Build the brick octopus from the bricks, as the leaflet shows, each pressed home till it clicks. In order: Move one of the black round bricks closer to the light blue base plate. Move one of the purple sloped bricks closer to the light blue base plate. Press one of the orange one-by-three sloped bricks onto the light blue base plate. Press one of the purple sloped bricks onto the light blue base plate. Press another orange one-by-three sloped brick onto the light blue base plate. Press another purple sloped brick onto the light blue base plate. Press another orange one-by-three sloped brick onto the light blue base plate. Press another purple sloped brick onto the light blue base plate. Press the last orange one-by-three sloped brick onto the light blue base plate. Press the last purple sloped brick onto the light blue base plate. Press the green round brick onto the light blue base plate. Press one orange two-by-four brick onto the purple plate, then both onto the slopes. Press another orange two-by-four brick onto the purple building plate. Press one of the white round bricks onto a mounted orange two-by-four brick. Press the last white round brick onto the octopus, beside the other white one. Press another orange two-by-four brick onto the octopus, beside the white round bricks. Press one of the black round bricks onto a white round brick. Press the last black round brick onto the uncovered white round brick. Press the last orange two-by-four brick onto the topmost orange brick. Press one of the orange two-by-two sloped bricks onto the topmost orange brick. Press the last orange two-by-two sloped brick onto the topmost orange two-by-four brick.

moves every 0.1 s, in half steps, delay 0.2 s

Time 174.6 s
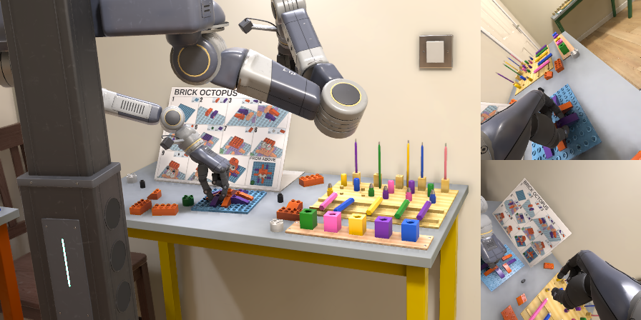C515 R526567660500600500510500600009t515530624i515564626m506543574r490540566l478540559e547563576 L475638674500600500405500533005t515466624i516437624m507455563r490457556l478458551e377563688

L497470499
L497468499t500503500m500501504r500501502l501502502
L497474499t500504501i499500501m500502507r500503504l500501503
L497478499500498500500r500502506l501502506
L494476500500492500500i499499501m500500503r500501503l500500504
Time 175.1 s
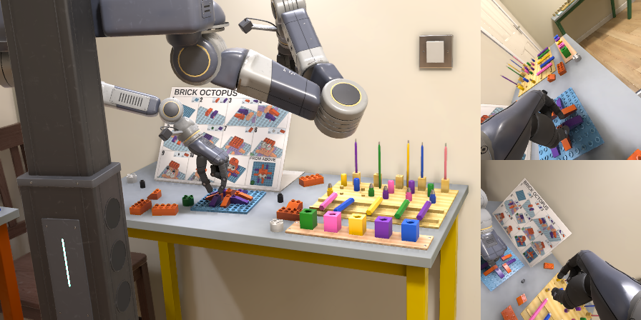C515 R526567660500600500510500600009t515530624i515564626m506543574r490540566l478540559e547563576 L474632675500600500405500533006t515467624i516437624m507456564r490457557l478459551e376558690

L488476502500486500500t500505500i500496500m500500502r500500502
L480482503500478500500t500512500i500488500m500500502r500500502l500500502e481470507
L476488505500470500500e479468506
L474494506500468500500m499500502r500500502e480476503
L474498506500466500500t500503500m499499503r500500502l501500501
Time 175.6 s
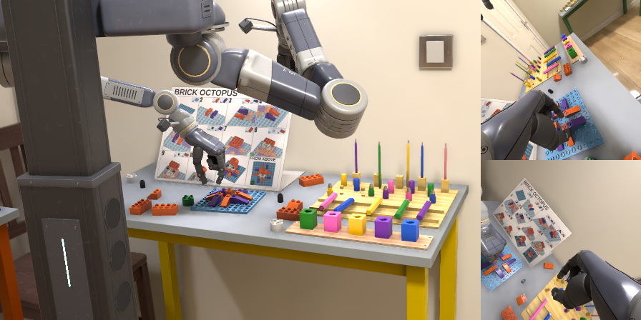C515 R526567660500600500510500600009t515530624i515564626m506543574r490540566l478540559e547563576 L473626675500600500403500525012t515473625i515434625m507457570r490460562l478460557e373552691

L474498506500466500500i500499500r500500502
L476498505500466500500
L476498505500466500500l500501501
L476498505500464500500
L476498505500464500500
